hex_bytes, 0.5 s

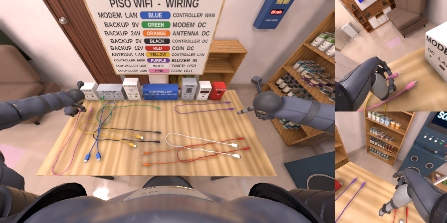R 422 460 328, -3 94 34, 100 0 10, 72, tips 15 -12 123, 15 106 124, 6 43 74, -10 40 66, -21 39 60. L -558 590 419, -2 99 17, 100 0 9, 1, tips 18 -35 106, 19 -56 108, 7 -45 63, -10 -41 56, -22 -42 51. Base. Head 0 54. Camera 623, 0 81 58, 100 0 0

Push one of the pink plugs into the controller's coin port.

80080080080080080041080080080080080080080080080080080080080080080042FB8B5F0800800800FFF8027C27DE80C83E7D88008008007F47F17F7800800800800800800800800
